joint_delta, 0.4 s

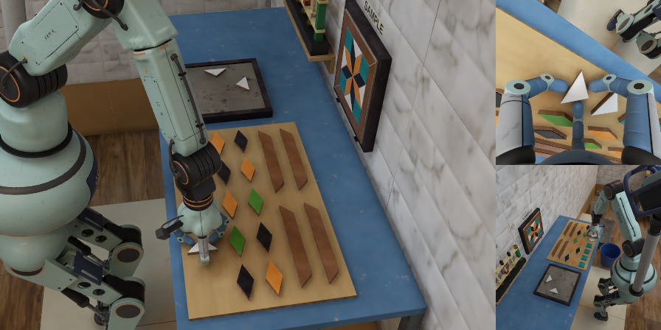R joints 43 32 118 16 24 -147, 291 -296 11, 1 0 -100, 0 100 0, 36, tips 0 -26 132, 23 13 132, -23 13 132. Torso joints 254. Base. Camera 249 -1085 1003, 13 71 -69, 99 -17 1

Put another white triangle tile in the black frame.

R500500500500500500473t500505499i495497499m505498499 B500500500
